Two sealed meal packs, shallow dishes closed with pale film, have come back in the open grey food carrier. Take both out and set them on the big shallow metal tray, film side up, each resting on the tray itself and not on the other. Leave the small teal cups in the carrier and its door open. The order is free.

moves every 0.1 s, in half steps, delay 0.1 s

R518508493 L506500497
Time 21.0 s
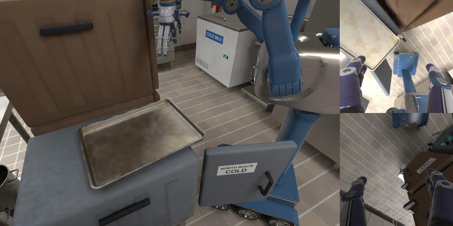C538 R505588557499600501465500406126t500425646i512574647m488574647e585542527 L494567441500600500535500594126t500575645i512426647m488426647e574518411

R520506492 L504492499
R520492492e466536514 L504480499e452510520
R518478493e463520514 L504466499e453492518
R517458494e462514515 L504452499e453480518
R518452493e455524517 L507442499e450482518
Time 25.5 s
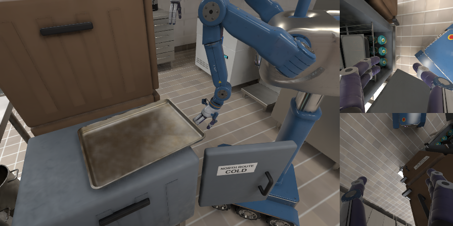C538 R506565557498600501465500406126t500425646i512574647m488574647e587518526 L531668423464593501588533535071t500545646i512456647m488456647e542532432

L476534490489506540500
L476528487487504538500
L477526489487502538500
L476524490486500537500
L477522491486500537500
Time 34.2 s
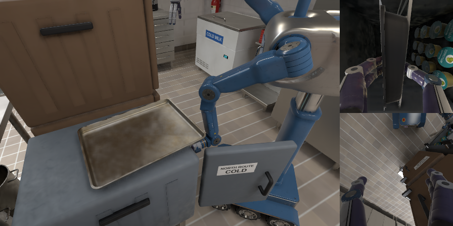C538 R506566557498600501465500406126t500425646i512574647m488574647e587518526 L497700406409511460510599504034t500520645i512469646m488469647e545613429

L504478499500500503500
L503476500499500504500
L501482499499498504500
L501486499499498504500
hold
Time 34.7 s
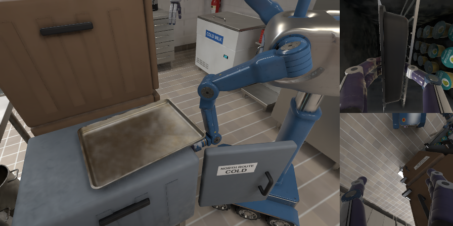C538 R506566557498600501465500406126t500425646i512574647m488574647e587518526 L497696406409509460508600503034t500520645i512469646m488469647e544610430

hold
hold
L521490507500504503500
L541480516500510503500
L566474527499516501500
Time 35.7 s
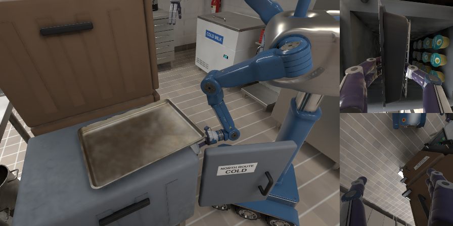C538 R506566557498600501465500406126t500425646i512574647m488574647e587518526 L520690420402509483509600502034t500520645i512469646m488469647e549610439

L520498599500540497500
L507498595500540497500
L506500585500540497500
L511500579499540499500
L518498572499540499500t500473487i500524493m500524492
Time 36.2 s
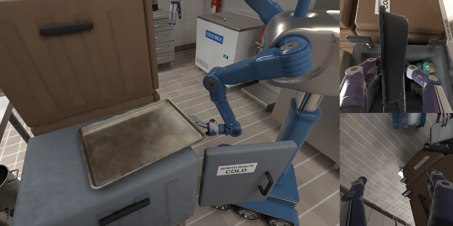C538 R506566557498600501465500406126t500425646i512574647m488574647e587518526 L523690445402513517513599498034t500520645i512469646m488469647e553609445

L523494571499540499500
L521488569500540500500
L518482564503540503500
L515476555503540503500
L514468548503540503500
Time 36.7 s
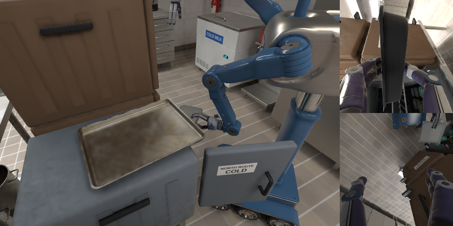C538 R506566557498600501465500406126t500425646i512574647m488574647e587518526 L529688464414513550512599493034t500520645i512469646m488469647e552607446

L513454538503540503500
L510440530503540503500
L506418517501540504500
L501400504503538506500
L499390490503530506500
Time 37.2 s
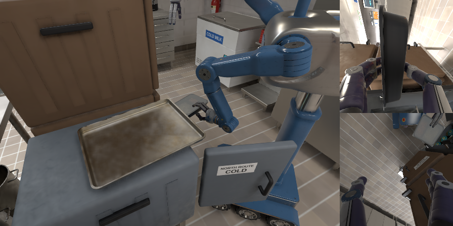C538 R506566557498600501465500406126t500425646i512574647m488574647e587518526 L531673472436512576508599491034t500520645i512469646m488469647e544595443

L499386479504524504500
L500386469504516504500
L497386460
L492390452503500503500
L483398446503494503500
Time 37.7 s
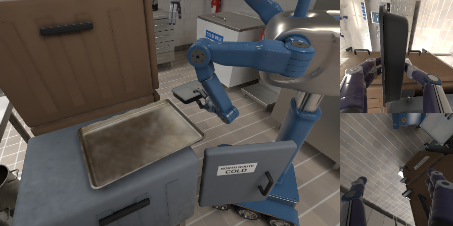C538 R506566557498600501465500406126t500425646i512574647m488574647e587518527 L530645466447511584505599491034t500520645i512469646m488469647e532570431

L469404441504488504500
L455416438504482504500
L442430433503478503500
L432444426503474503500
L431454422504470501500
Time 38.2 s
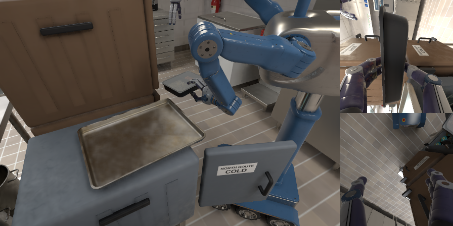C538 R506566557499600501465500406126t500425646i512574647m488574647e587518527 L519624451435509576505600493034t500520645i512469646m488469647e528548393

L429456418506466503500
L436460419508464506500
L444462424508464506500
L448472431503462503500
L452482441500462497500
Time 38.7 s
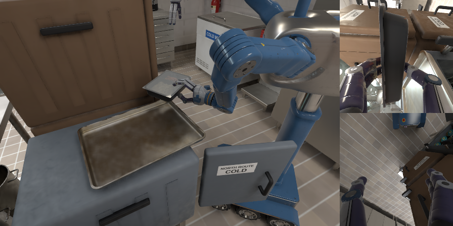C538 R506566557499600501465500406126t500425646i512574647m488574647e587518527 L501614432415503553504600499034t500520645i512469646m488469647e540545358

L456490450499462493500
L463494458499462490500t500473488m500525492
L470498462497462489500
L477500463500462489500
L486500463501462487500
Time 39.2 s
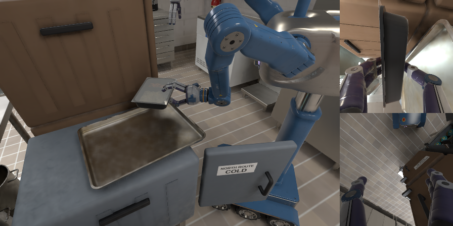C538 R506566557498600501465500406126t500425646i512574647m488574647e587518526 L489614421403512523513599501034t500520645i512469646m488469647e538534373

L492498466503462486500
L499500467501464487500
L501502467501462487500
L506506472500462486500
L509508475499462487500
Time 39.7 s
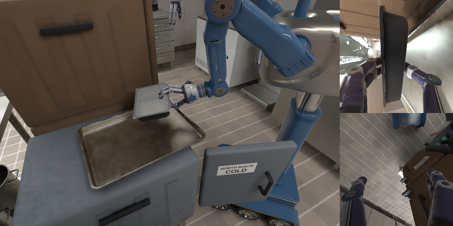C538 R506565557498600501465500406126t500425646i512574647m488574647e587518526 L487616412404525492525596509034t500520645i512469646m488469647e540522402

L513512479499462487500
L513516482497464486500
L516516484496464487500
L517516489497468489500
L516512496499476493500
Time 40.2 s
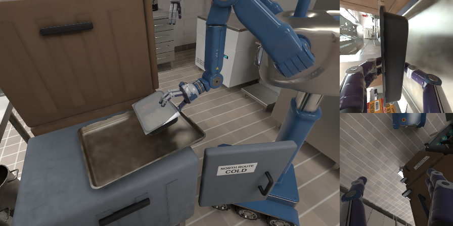C538 R506566557498600501465500406126t500425646i512574647m488574647e587518526 L489620406415537462533593517034t500520645i512469646m488469647e551518429

L511506500499486496500
L508502500499494499500
L506498500
hold
L504496501499500501500
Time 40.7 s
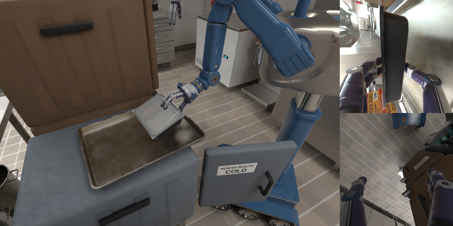C538 R506566557498600501465500406126t500425646i512574647m488574647e587518526 L491622406420540455534592520034t500520645i512469646m488469647e555519438

hold
hold
hold
hold
L507496499
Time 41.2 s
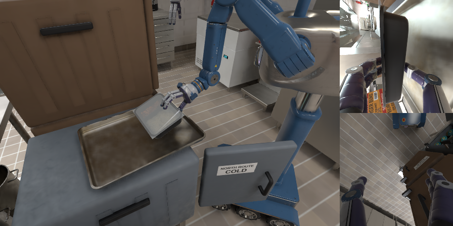C538 R506566557498600501465500406126t500425646i512574647m488574647e587518526 L491622406420540454534592520034t500520645i512469646m488469647e555519438

L507496499
L507496499499500501500
hold
hold
hold
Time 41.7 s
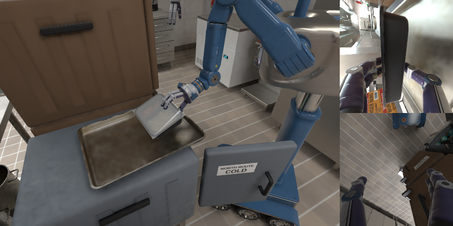C538 R506566557498600501465500406126t500425646i512574647m488574647e587518526 L491622406420539454534592520034t500520645i512469646m488469647e555519438

L501506499500500500500
L500516497501500499500
L500522497503500497500
L500524497
L501518499501500499500
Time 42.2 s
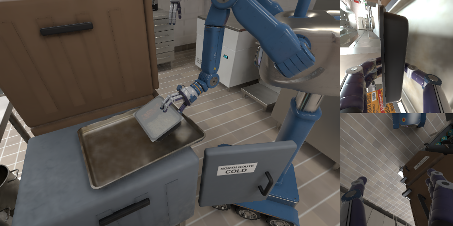C538 R506566557498600501465500406126t500425646i512574647m488574647e587518526 L490626405421542455536591521034t500520645i512469646m488469647e552521436

L503512500
L503502500
L504498499500500500500
hold
hold
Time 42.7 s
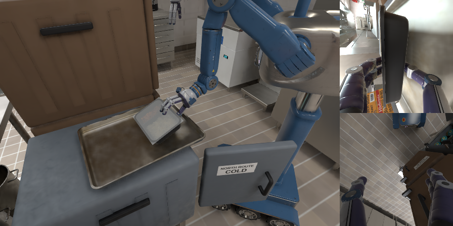C538 R506565557498600501465500406126t500425646i512574647m488574647e587518526 L490629405422543455537590522034t500520645i512469646m488469646e549523434

L506498500501500499500t500480492i500519495m500519494
L507498501501500496500t500493498i500506499m500507499
L506498500503500494500t500501500i500499500m500499500
L506496500504500493500t500502499i500497500m500496500
L506498500506500492500t500503499i500494500m500494500
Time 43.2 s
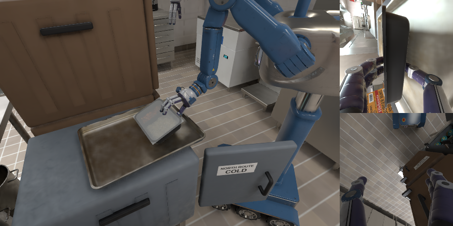C538 R506566557498600501465500406126t500425646i512574647m488574647e587518526 L490629405423546455540589523038t500523646i512468646m488468646e550521433

L506502500507500487500t500522499i500483500m500483500
L506502500509500486500t500538498i500473500m500474500
L507502501509500486500t500551494i500465500m500466500
L508502500510500484500t500549489i500477500m500472499
L511506500510500482500t500542490i500487500
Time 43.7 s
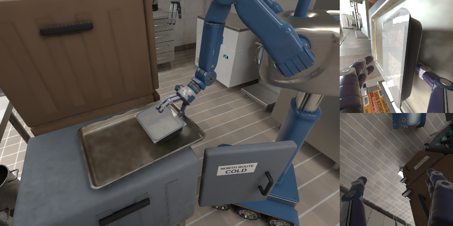C538 R506565557498600501465500406126t500425646i512574647m488574647e587518526 L490628406428556459549583528098t500551646i512436648m488437648e551516427

L510514499510500479500t500537490i500494499m500494499
L510520499510500479500t500533489
L510520499510500482500t500531490
L513518499510500482500
L513518499509500483500i500499500
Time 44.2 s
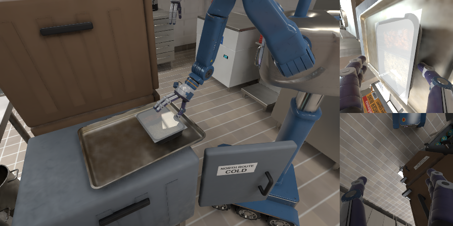C538 R506565557498600501465500406126t500425646i512574647m488574647e587518527 L491628406438570464560572535113t500557648i512427646m488426646e553510416

L513518499509498483500
L513516499507498487500t500531489
L511514500504500493500
L513510499
L514508500499500501500
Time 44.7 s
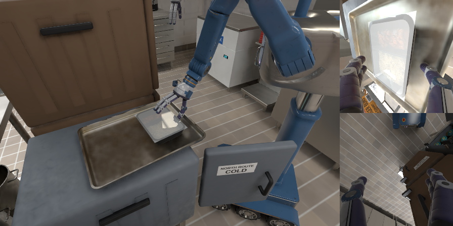C538 R506565557498600501465500406126t500425646i512574647m488574647e587518526 L493628407445578469567563539120t500563647i512426646m488426646e554507408

L516498501494498506500
L520486503494498508500t500523491
L523470506493500510500
L524458510494502511500t500511495
L528460526503514506500t500502499
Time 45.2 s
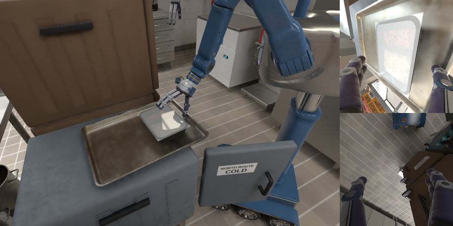C538 R506566557499600501465500406126t500425646i512574647m488574647e587518526 L495623408441574466564568537126t500586640i512426646m488426646e560504415

L532472541513526499500t500499500
L532486550516534496500t500499500
L527496552516536496500t500493504
L520508557514538494500t500492504
L515516561511540494500t500493504
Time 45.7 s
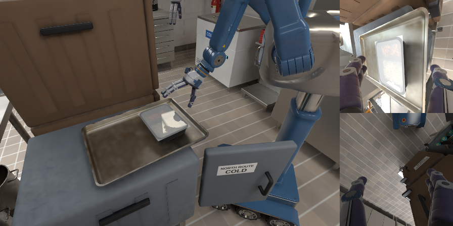C538 R506566557499600501465500406126t500425646i512574647m488574647e587518526 L502618420436576489572564526126t500581643i512426646m488426646e572498419

L513524561508540497500
L514530562508540500500t500498501
L517536565510540504500
L523544568511540506500
R523518492 L530554572516538507500
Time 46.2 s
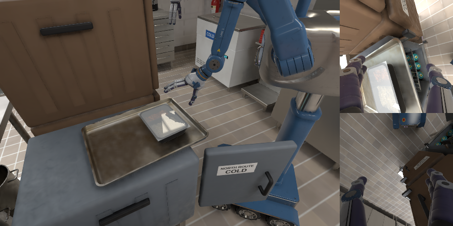C538 R506565557498600501465500406126t500425646i512574647m488574647e587518526 L504626437438577516578562504126t500575645i512426646m488426646e568502424

L539564574521534507500
L552572567530524507500
L558580552534510506500
L552580530535494504500
L540574511534482503500
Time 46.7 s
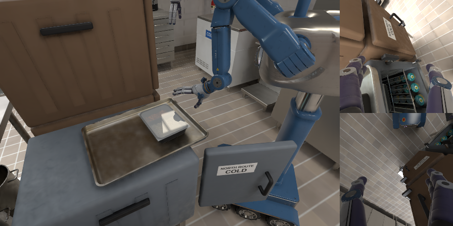C538 R506565557498600501465500406126t500425646i512574647m488574647e587518526 L515644453439566543575567503126t500575645i512426646m488426646e556523443

L525564494531476503500
L516556484527472504500
L506548480524468504500
L499542479524468504500
L494538477524468507500
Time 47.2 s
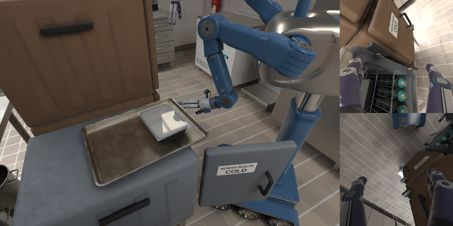C538 R506565557498600501465500406126t500425646i512574647m488574647e587518526 L518658450427553542568564537126t500575645i512426646m488426646e545551449

L490534473523468509500
L487532470525468509500
L484528470525470509500
L484526470524472510500
L483524472524472513500
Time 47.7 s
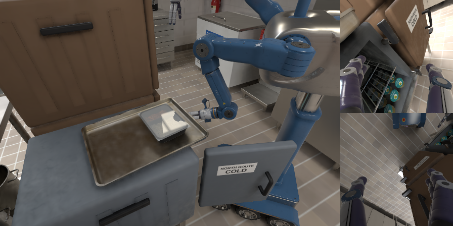C538 R506565557498600501465500406126t500425646i512574647m488574647e587518526 L514667443413539530549556567126t500575645i512426646m488426646e540570446

L482522470525472514500
L480520469525472514500
L479520467525472514500
L479520467525474514500
L479520467527476516500
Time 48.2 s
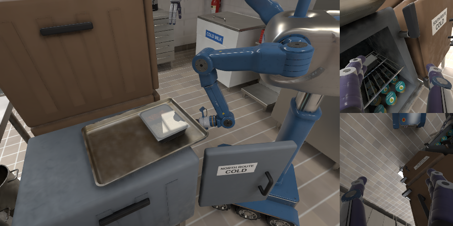C538 R506565557498600501465500406126t500425646i512574647m488574647e587518526 L508672435404523515524543587126t500575645i512426646m488426646e539584441

L479518467525476517500
L477518466527476518500
L476518467527476518500
L477518466527478518500
L476516465527478518500
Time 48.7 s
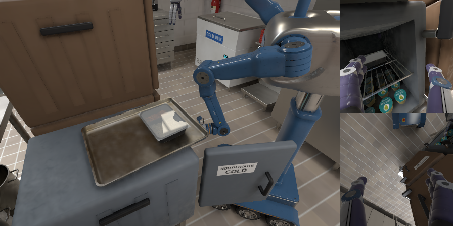C538 R506565557498600501465500406126t500425646i512574647m488574647e587518526 L501677426400505497499522598126t500575645i512426646m488426646e539596436

L473516465525478517500
L468514467523480517500
L448514465514484514500
L427514463506488508500
L414512465499492504500
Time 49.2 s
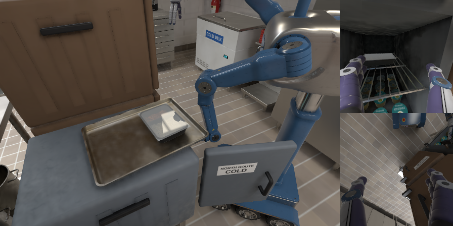C538 R506565557498600501465500406126t500425646i512574647m488574647e587518526 L490681417402492480480502598126t500575645i512426646m488426646e541605430

L414510467496494501500
L414508467494494500500
L417506467494494500500
L427504469494496500500
L438504474496496501500
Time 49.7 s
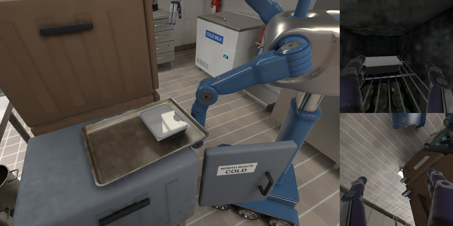C538 R506565557498600501465500406126t500425646i512574647m488574647e587518526 L467684408404488475474505596126t500575645i512426646m488426646e539610420

L459500482497498500500
L479496490
L496494496499500499500
hold
hold
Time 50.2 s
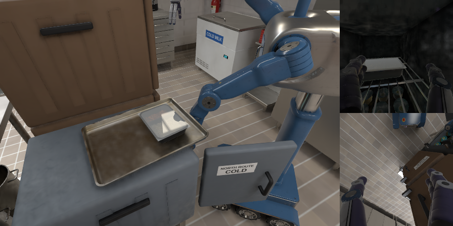C538 R506565557498600501465500406126t500425646i512574647m488574647e587518526 L458685405405487473472507596126t500575645i512426646m488426646e541615416

hold
hold
L506494497
L503496497
hold
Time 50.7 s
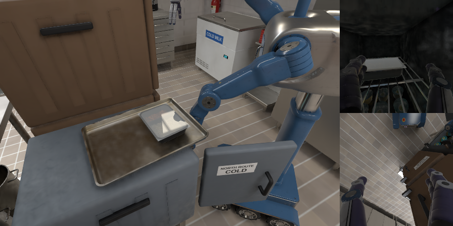C538 R506566557498600501465500406126t500425646i512574647m488574647e587518526 L458685405404487473472507596126t500575645i512426646m488426646e541614416

hold
hold
L523492506499500499500
L544490513496504499500
L568490526494508497500
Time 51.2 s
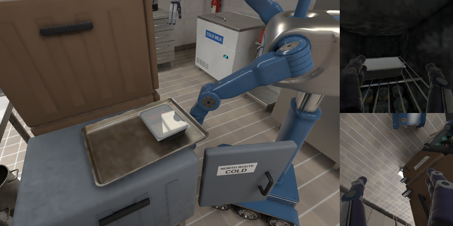C538 R506565557498600501465500406126t500425646i512574647m488574647e587518526 L460685406404488474473508596126t500575645i512426646m488426646e541614416

L583488533494512494500
L590480537494520489500
L592474538494526486500
L585472534496530484500
L576472528496532484500
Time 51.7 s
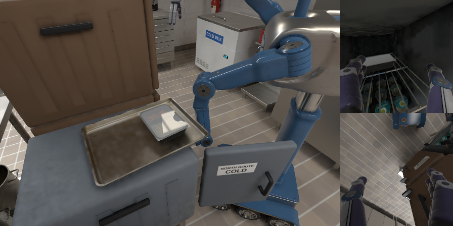C538 R506566557498600501465500406126t500425646i512574647m488574647e587518526 L481681415400496491491514599126t500575645i512426646m488426646e537603422

L571470523497532483500
L566470521499532484500
L566468521500534483500
L569468521501534482500
L569466521503534480500
